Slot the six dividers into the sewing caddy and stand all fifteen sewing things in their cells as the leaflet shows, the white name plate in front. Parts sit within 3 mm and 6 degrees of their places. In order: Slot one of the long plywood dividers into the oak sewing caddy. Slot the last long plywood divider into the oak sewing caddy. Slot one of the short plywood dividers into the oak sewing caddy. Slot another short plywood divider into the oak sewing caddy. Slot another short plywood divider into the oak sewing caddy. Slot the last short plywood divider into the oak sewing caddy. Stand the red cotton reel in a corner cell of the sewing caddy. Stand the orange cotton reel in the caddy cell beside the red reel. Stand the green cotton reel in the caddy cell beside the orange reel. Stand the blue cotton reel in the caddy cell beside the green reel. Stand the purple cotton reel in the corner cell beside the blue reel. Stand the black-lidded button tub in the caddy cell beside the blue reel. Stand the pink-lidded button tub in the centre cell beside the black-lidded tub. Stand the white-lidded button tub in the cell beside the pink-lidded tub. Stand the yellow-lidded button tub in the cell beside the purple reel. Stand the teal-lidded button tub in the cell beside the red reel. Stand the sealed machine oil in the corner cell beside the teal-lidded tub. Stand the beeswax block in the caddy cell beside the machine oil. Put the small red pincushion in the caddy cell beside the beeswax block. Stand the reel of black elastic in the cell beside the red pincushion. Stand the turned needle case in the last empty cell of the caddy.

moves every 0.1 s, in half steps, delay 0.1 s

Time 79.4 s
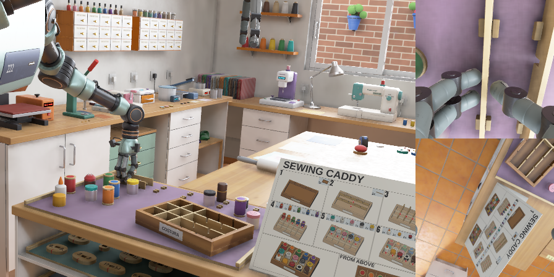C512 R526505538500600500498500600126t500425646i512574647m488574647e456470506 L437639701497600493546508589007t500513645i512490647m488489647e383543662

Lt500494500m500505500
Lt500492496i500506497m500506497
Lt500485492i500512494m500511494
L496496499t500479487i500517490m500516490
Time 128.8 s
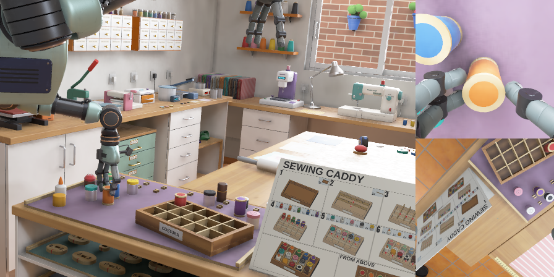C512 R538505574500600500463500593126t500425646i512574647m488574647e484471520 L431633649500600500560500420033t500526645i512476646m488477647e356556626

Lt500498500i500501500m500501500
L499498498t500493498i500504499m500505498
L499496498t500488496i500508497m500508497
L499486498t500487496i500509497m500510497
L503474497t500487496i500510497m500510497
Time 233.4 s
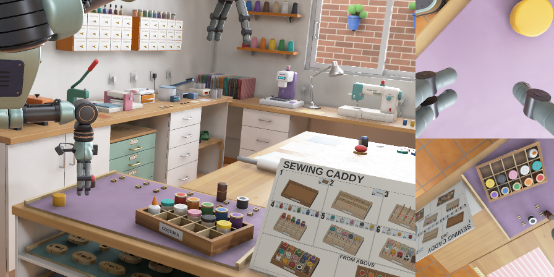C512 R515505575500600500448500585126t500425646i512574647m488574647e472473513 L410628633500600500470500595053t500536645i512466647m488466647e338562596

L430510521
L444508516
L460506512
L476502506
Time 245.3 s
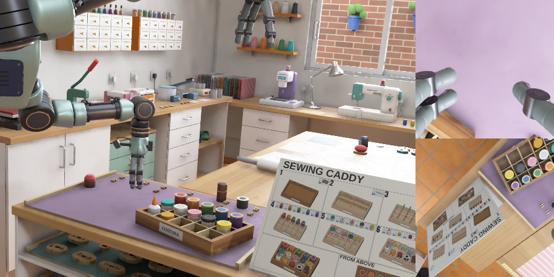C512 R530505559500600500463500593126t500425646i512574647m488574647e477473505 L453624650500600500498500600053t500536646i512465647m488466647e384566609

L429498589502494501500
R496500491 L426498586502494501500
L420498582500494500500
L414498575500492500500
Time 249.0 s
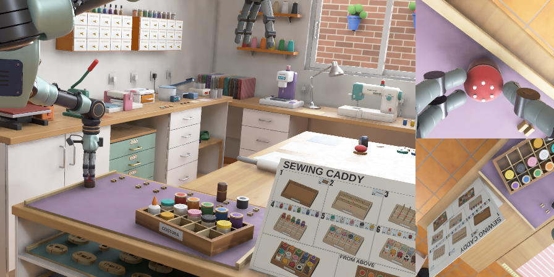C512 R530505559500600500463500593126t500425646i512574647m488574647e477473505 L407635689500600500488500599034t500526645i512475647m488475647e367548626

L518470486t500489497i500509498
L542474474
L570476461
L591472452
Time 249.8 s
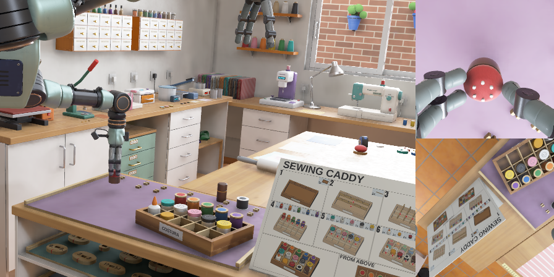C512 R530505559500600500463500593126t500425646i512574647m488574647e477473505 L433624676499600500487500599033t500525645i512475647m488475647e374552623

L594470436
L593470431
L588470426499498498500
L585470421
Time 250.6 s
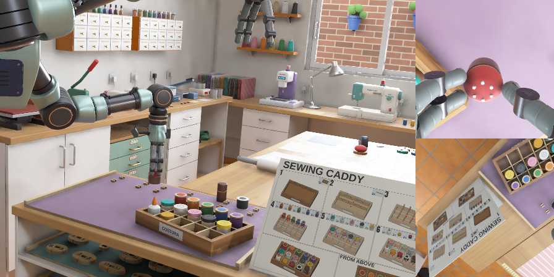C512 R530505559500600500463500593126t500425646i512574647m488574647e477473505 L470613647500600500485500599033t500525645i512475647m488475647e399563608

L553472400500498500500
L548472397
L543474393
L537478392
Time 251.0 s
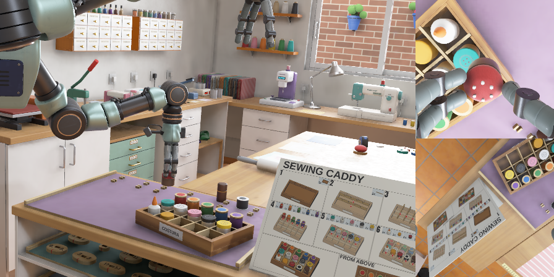C512 R530505559500600500463500593126t500425646i512574647m488574647e477473505 L482607624500600500484500599033t500525645i512475647m488475647e411568592

L537488390
L534500393
L532520401
L527540414
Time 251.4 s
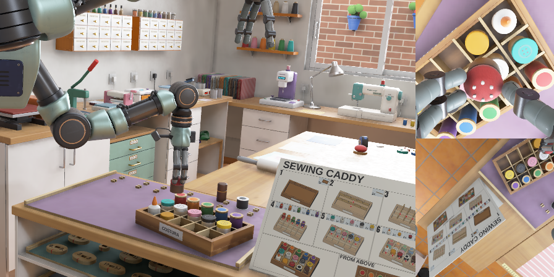C512 R530505559500600500463500593126t500425646i512574647m488574647e477473505 L489607602500600500484500599033t500525645i512475647m488475647e418570574

L519560437
L509564467
L501552488
L499536496
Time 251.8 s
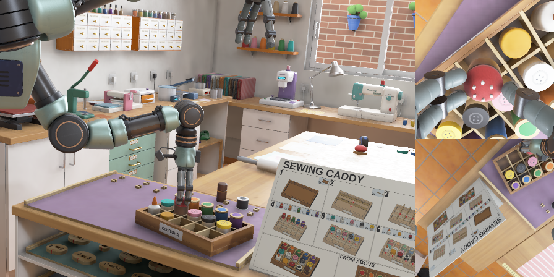C512 R530505558500600500463500593126t500425646i512574647m488574647e477473505 L492618594499600500484500599033t500525645i512475647m488475647e418571567

L499516498
hold
hold
hold
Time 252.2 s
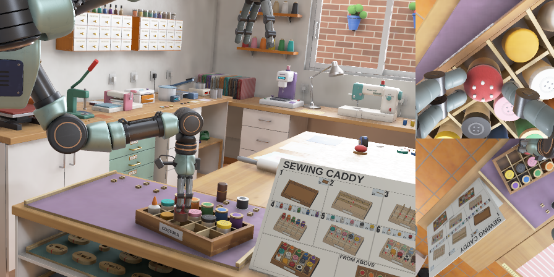C512 R530505559500600500463500593126t500425646i512574647m488574647e477473505 L493622594500600500484500599033t500525645i512475647m488475647e418571566

L498512499
L498526499499498498500
L498534499
L498532499
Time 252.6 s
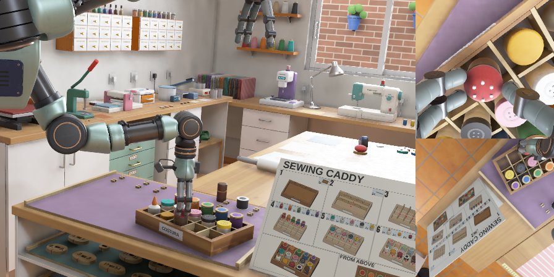C512 R530505559500600500463500593126t500425646i512574647m488574647e477473505 L493626594501600499484501599033t500525645i512475647m488475647e417572567

L499524498
L499516498t500492498i500507498m500507498
Lt500497499i500502499m500502499
Lt500501500i500499500m500499500
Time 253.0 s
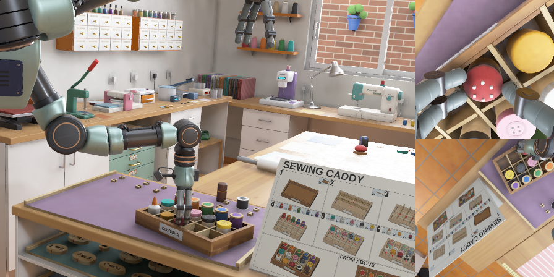C512 R530505559500600500463500593126t500425646i512574647m488574647e477473505 L493631594501600499484501599034t500525645i512475647m488475647e417572567

Lt500502500i500498500m500498500
Lt500503500i500497500m500497500
Lt500503500i500497500m500497500
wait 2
Lt500501500
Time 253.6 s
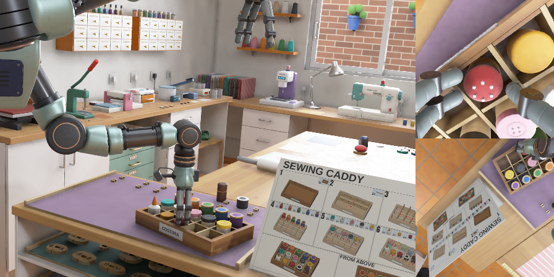C512 R530505559500600500463500593126t500425646i512574647m488574647e477473505 L493630594501600499484501599042t500530645i512471647m488471647e417572567

hold
hold
hold
L498498499
hold
L498500499
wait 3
L499482498
L498466499
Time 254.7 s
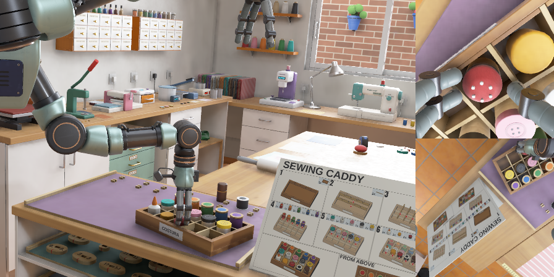C512 R530505559500600500463500593126t500425646i512574647m488574647e477473505 L493631594501600499484501599043t500530645i512471647m488471647e417572567

L492448508
L482442520
L464446542
L448460563
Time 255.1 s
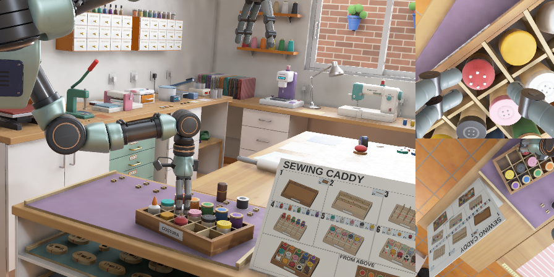C512 R530505559500600500463500593126t500425646i512574647m488574647e477473505 L491622596501600499484501599043t500530645i512471647m488471647e416572568

L438476577
L435490580
L437498583
L438500577
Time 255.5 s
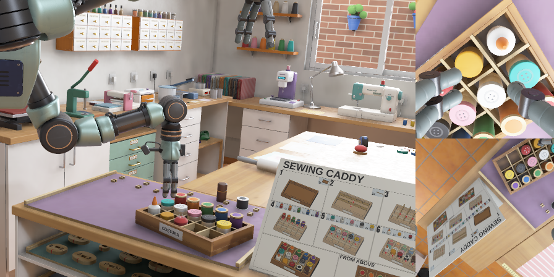C512 R530505559500600500463500593126t500425646i512574647m488574647e477473505 L478617613501600499484501599043t500530645i512470647m488471647e404574585

L441500575501500502500
L439502575
L441502575
L438502577
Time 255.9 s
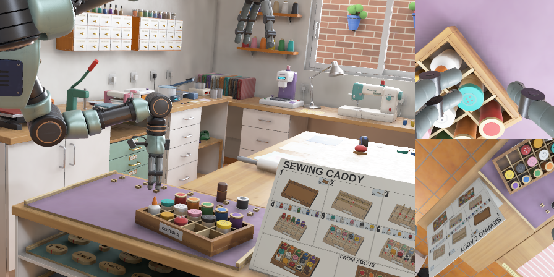C512 R530505559500600500463500593126t500425646i512574647m488574647e477473505 L466617629500600500484500599043t500530645i512470647m488471647e392571599

L438500577
L441500573
L448500563
L455500552
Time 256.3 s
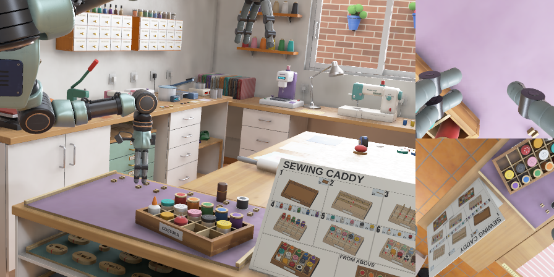C512 R530505559500600500463500593126t500425646i512574647m488574647e477473505 L455618643500600500484500599043t500530645i512470647m488471647e384566608

L467500537
L479498525
L489498511
hold
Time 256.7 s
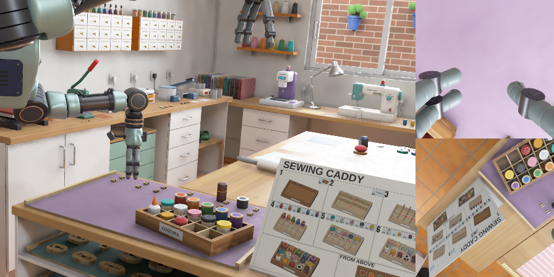C512 R530505559500600500463500593126t500425646i512574647m488574647e477473505 L448618652500600500484500599043t500530645i512470647m488471647e378561615

hold
B500500499
B503501492
B509503480
B515505465
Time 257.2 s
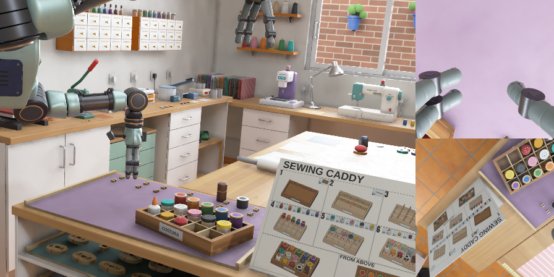C512 R531505558500600500464500593126t500425646i512574647m488574647e477473504 L449618652500600500484500599043t500530645i512470647m488471647e379561615

B521507451
B526508438
B530509429
B532509426
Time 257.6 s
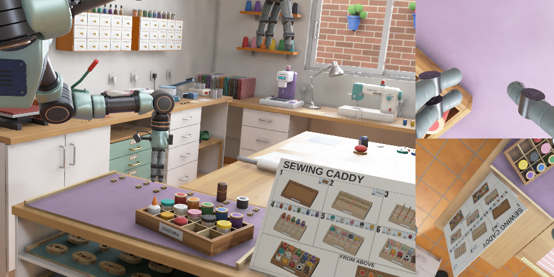C512 R546506541500600500478500598126t500425646i512574647m488574647e486473495 L480619647500600500500500600043t500530645i512470647m488471647e409561621

B533509423
B532509424
B530509427
B526508437
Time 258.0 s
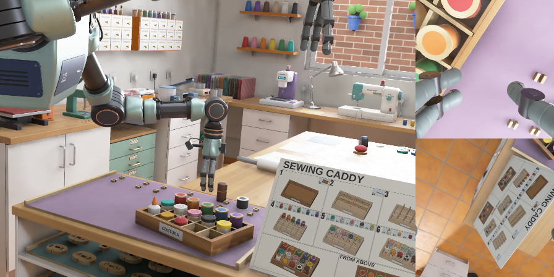C512 R561505517500600500497500600126t500425646i512574647m488574647e492472485 L516619633500600500519500598043t500530645i512470647m488471647e437561622

B522506447
B517505459
B511503474
hold
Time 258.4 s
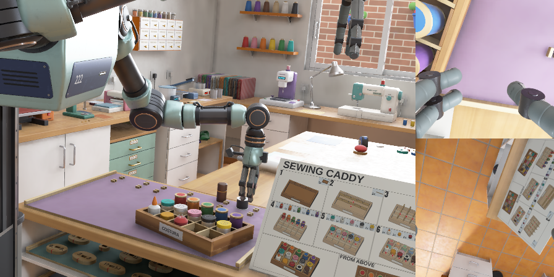C512 R570505495499600500513500599126t500425646i512574647m488574647e496472474 L543619617499600500534500594043t500530645i512470647m488471647e463561618

hold
hold
hold
hold
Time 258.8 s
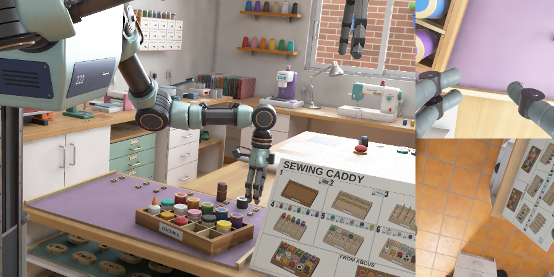C512 R569505493500600500515500599126t500425646i512574647m488574647e496472473 L546618615500600500536500593043t500530645i512470647m488471647e466561618

hold
hold
hold
hold
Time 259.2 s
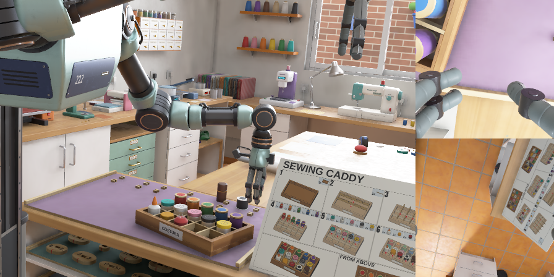C512 R570506492500600500515500599126t500425646i512574647m488574647e496473473 L546619615500600500536500593043t500530645i512470647m488471647e466561617

L495498503t500501500i500499500m500499500
L495502517t500506500i500495500m500494500
L494508540500498500500
L490516570500494500500
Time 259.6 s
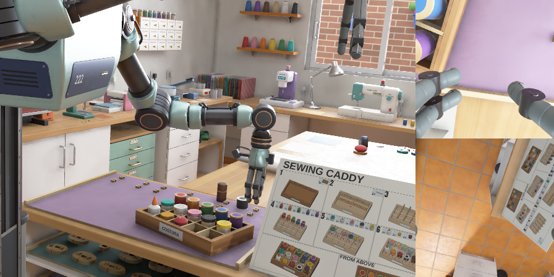C512 R569505492500600500515500599126t500425646i512574647m488574647e496472473 L546619617500600500536500593048t500533645i512468647m488468647e466560619

L486522592500492500500m500498500
L484524607501490498500
L485524606501490498500i500499500
L485522597501490498500
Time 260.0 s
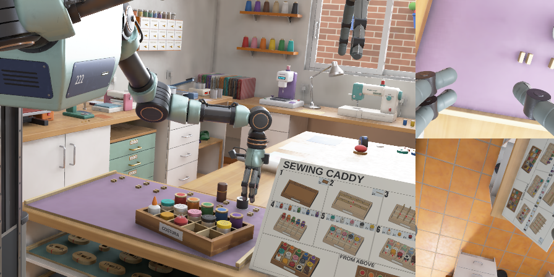C512 R570505492500600500515500599126t500425646i512574647m488574647e496472473 L544624634500600500531501595053t500536645i512466647m488465647e465555625

L487520590502490499500
L490518578502492499500
L490516568502494501500
L491510551500496500500
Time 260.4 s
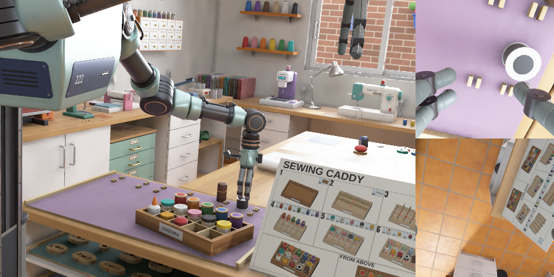C512 R570505492500600500515500599126t500425646i512574647m488574647e496472473 L541629654500600500524500597054t500536645i512465646m488465647e469551627

R493500496 L492508539
L493504527
L494500513
L497498505
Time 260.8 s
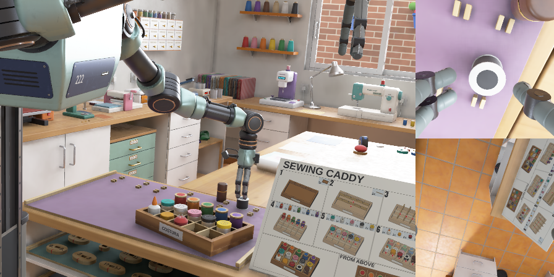C512 R570505492500600500515500599126t500425646i512574647m488574647e496472473 L540631662500600499523501597054t500536645i512465646m488465647e472549627

hold
hold
hold
L497496497
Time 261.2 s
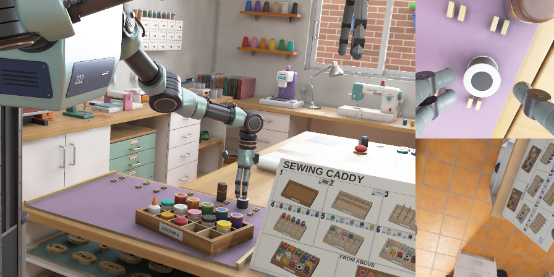C512 R570505492500600500515500599126t500425646i512574647m488574647e496472473 L540631663500600500523500597054t500536645i512465646m488465647e473549627

L497498497t500496500i500504500m500504500
L497506495502498501500t500497500i500502500m500503500
L500516494i500503500m500503500
L500518494t500495500i500505500m500505500
L499514498m500505500
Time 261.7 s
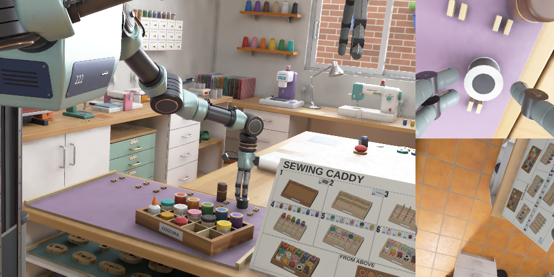C512 R570505492500600500515500599126t500425646i512574647m488574647e496472473 L541634662500600500522500598049t500533645i512468647m488468647e474550626

L497506497t500495500i500505500m500505500
Lt500495500i500505500m500505500
Lt500495500i500505500m500505500
Lt500495500i500505500m500505500
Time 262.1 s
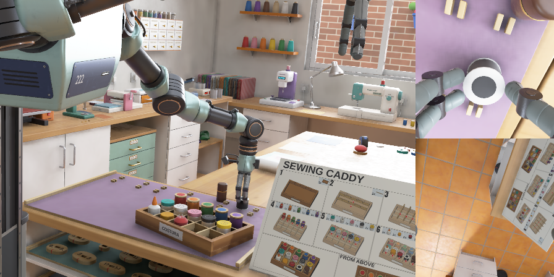C512 R570505492500600500515500599126t500425646i512574647m488574647e496472473 L541636662500600500522500598036t500527646i512474647m488474647e475550624

Lt500501500i500499500m500502500
Lt500496499i500503499m500503499
Lt500491497i500506498m500506498
Lt500487496i500509497m500508497
Li500508498
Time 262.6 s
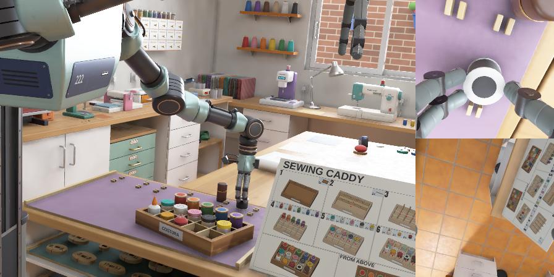C512 R570505492500600500515500599126t500425646i512574647m488574647e496472473 L541636662500600500522500598034t500526645i512475646m488476647e475550624

Li500508498m500508498
hold
hold
L497486497
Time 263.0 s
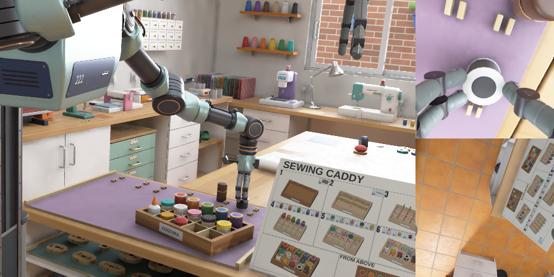C512 R570505492500600500515500599126t500425646i512574647m488574647e496472473 L541636662500600500522500598033t500526645i512475646m488476646e475550624

L497476497
L495466497
L495458495
L496446491
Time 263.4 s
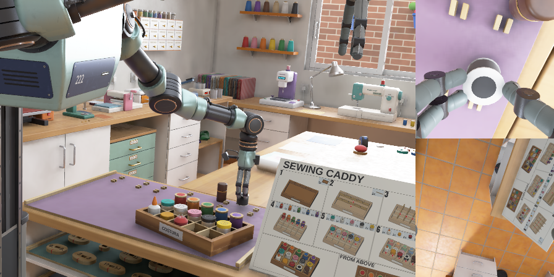C512 R570505492500600500515500599126t500425646i512574647m488574647e496472473 L541630662500600501522499598033t500526645i512475646m488476646e471549627

L498438483
L499438471
L501440459
L501452442498498499500
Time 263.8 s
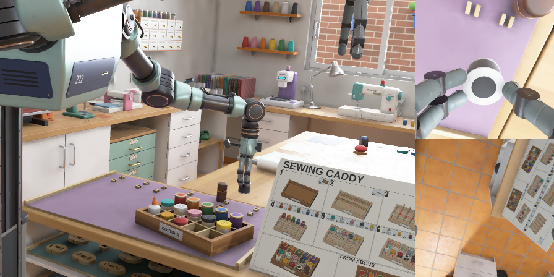C512 R570505492500600500515500599126t500425646i512574647m488574647e496472473 L541618657500600501522499598033t500525645i512475646m488476646e466546633

L504460429498496499500
L506472408500492500500
L505482396500490500500
L500490382500488500500
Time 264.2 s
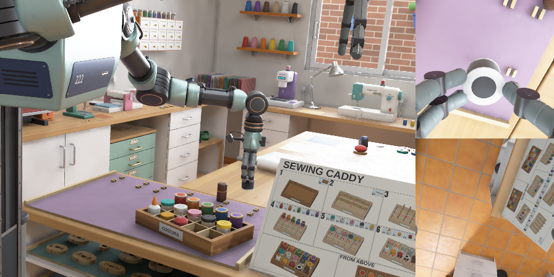C512 R570505492500600500515500599126t500425646i512574647m488574647e496472473 L542613643500600501518499598033t500525645i512475646m488476646e463546633

L494496381498486499500
L481498385498486501500
L467498392498488501500
L451498402500488500500
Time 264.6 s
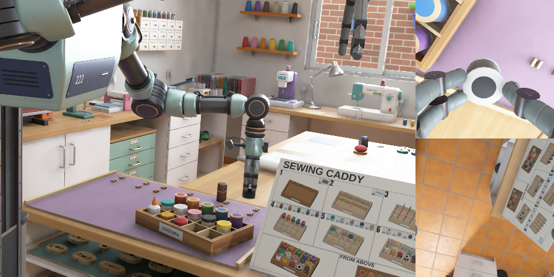C512 R570505492500600500515500599126t500425646i512574647m488574647e496472473 L541612619500600500509500600033t500525645i512475646m488476646e461554627

L442500414500488500500
L431500426500488500500
L423500432498488499500
L414500436499488502500
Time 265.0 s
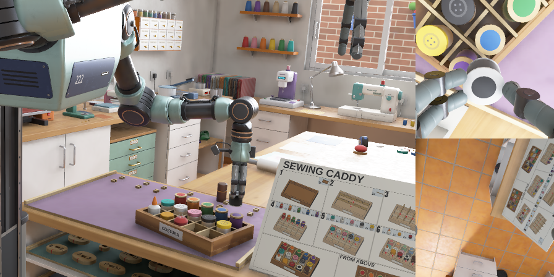C512 R570505492500600500515500599126t500425646i512574647m488574647e496472473 L529613602500600501500499600033t500525645i512475646m488476646e453560624

L407504436499488502500
L408512441499492502500
L411520444498494499500
L433526457
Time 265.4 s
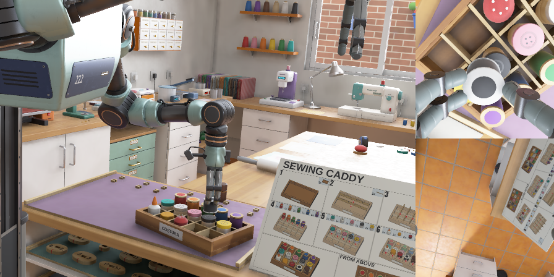C512 R570505492500600500515500599126t500425646i512574647m488574647e496472473 L511615589500600501493499600033t500525645i512475646m488476646e440562623

L456532472
L479532486499500502500
L493526494
L499514498
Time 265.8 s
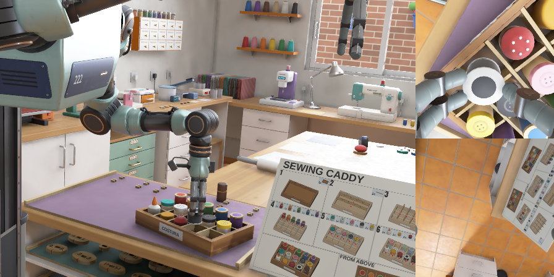C512 R569505492500600500515500599126t500425646i512574647m488574647e496473473 L503621584500600500492500600033t500525645i512475646m488476646e430566616

hold
hold
hold
L498512499502502501500
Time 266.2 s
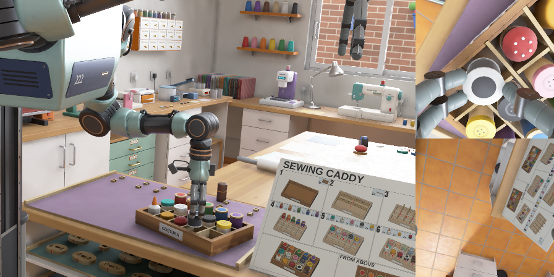C512 R570505492500600500515500599126t500425646i512574647m488574647e496473473 L503623584500600500492500600033t500525645i512475646m488476646e429567614

L500526500504502501500
L501532498
L501528498502500499500
L498522499
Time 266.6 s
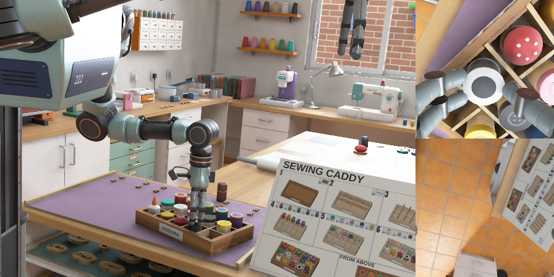C512 R570505492500600500515500599126t500425646i512574647m488574647e496473473 L503628584499600502493498600033t500525645i512475646m488476646e428570610

L496516499t500492498i500506499m500506499
Lt500497500i500502500m500502500
Lt500501500i500499500m500499500
L498498499t500502500i500498500m500498500
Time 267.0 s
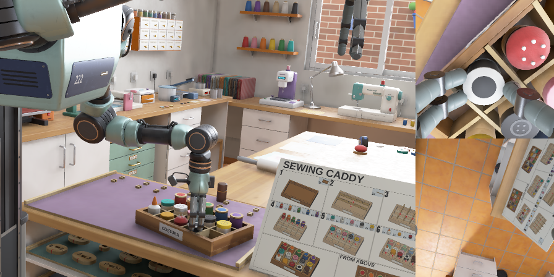C512 R569505492500600500515500599126t500425646i512574647m488574647e496473473 L503631584500600502493498600034t500526646i512475646m488476647e427571607

Lt500503500i500496500m500496500
Li500497500
Li500499500
Lm500497500
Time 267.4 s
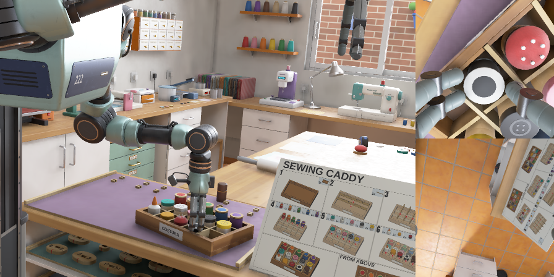C512 R570505492500600500515500599126t500425646i512574647m488574647e496473473 L503631585500600502493498600040t500529646i512472646m488473646e427571607

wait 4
L499500498
hold
L498500499
Li500499500
hold
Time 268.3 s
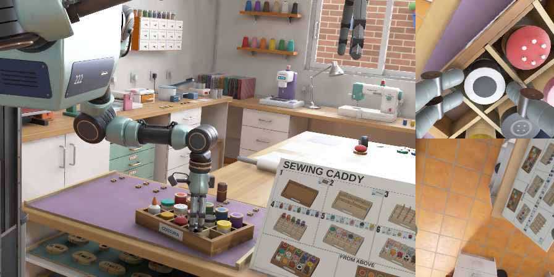C512 R569505492500600500515500599126t500425646i512574647m488574647e496473473 L503631584500600502493498600041t500529646i512472646m488472646e427571607

L498498499
L499484502
L503470505t500502500i500497500m500497501
L513464514
L522466526t500503500m500498500
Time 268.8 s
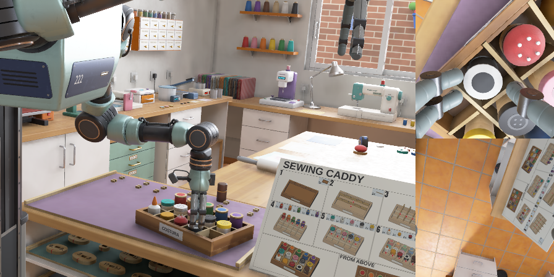C512 R570505492500600500515500599126t500425646i512574647m488574647e496473473 L504627585500600502493498600043t500530646i512471646m488470647e429569611

L536470543
L551474557t500501500
L562480570500498500500
L566484578
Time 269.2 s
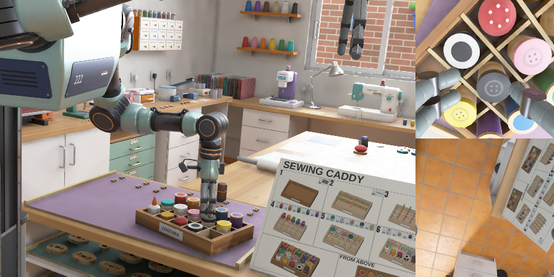C512 R569505492500600500515500599126t500425646i512574647m488574647e496473473 L511622593500600502493498600046t500532646i512469646m488469647e437564620

L567488584498498499500
L563490583
L555490589501498498500
L546490593501498498500
